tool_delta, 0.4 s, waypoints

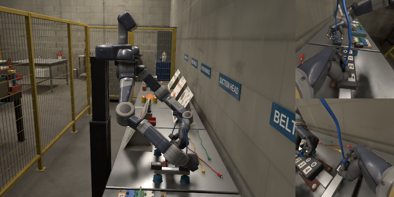R 208 617 1147, -10 75 65, 97 -7 22, 8, tips 21 31 106, 19 62 108, 6 46 62, -10 44 56, -23 42 51. L 149 606 1311, -65 72 -25, -31 5 95, 8, tips 22 -30 106, 19 -61 108, 6 -46 63, -10 -43 55, -22 -42 51. Base. Camera 1569, 1 23 97, 100 -2 0

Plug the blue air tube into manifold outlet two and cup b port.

R501498497500500500510t496493500i499507500m500499509r500497504l501497503 L501501498500500501510t496506501i499492500m500502509r500503507l500501504 B500500500
